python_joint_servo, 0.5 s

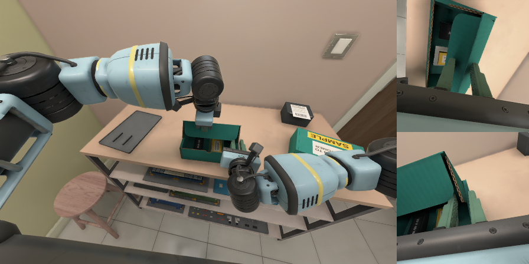R joints 108 27 -112 125 -4 -102 114, 531 -105 102, 97 -8 -22, -9 -99 -6, 21. L joints 128 16 -95 93 82 -83 -12, 550 20 163, 34 0 -94, 94 -1 34, 28. Torso joints 418. Base. Head 6 44. Camera 189 8 479, 71 7 -70, 10 -99 0
right.servo_j([1.877, 0.471, -1.963, 2.179, -0.068, -1.782, 1.989])
right.gripper.move(0.021)
left.servo_j([2.229, 0.274, -1.667, 1.632, 1.435, -1.448, -0.207])
left.gripper.move(0.028)
torso.move(0.418)
base.move(0.000, 0.000, 0.000)
head.move(0.100, 0.774)

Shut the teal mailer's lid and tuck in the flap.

right.servo_j([1.861, 0.448, -1.942, 2.241, -0.068, -1.874, 1.975])
right.gripper.move(0.022)
left.servo_j([2.221, 0.270, -1.668, 1.625, 1.438, -1.439, -0.210])
left.gripper.move(0.025)
head.move(0.100, 0.772)
